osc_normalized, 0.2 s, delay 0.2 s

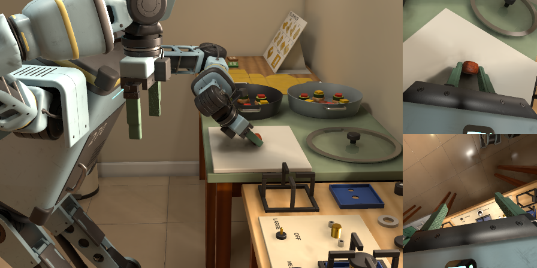R 339 -366 311, 0 0 -100, 0 100 0, 110. L 483 269 31, 59 41 -69, 57 -82 -1, 35. Base. Camera 606 -1213 629, -18 91 -36, 98 19 0

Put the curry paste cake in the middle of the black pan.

[0.000, 0.000, 0.000, 0.000, 0.000, 0.000, -1.00, 0.004, -0.002, 0.020, -0.006, 0.004, 0.000, 0.42, 0.000, 0.000, 0.000]
